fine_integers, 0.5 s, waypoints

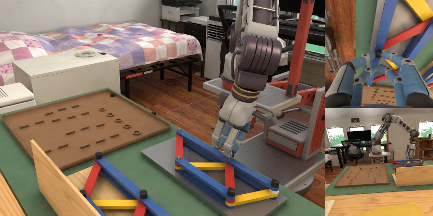R 819 354 80, 5 -20 -98, 97 25 0, 12, tips 18 -15 146, 18 13 146, -18 4 146, -18 -7 146. Base. Camera 1381 802 508, -57 -71 -42, -78 62 1
81870,35425,7957,18168,23499,-1896,1201,1841,-1465,14608,1842,1335,14615,-1842,407,14644,-1842,-719,14611,0,0,0

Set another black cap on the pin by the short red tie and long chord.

81887,35421,6701,18171,23497,-1892,0,1841,-763,14328,1842,253,14203,-1842,-698,14120,-1842,312,14130,-1,0,0
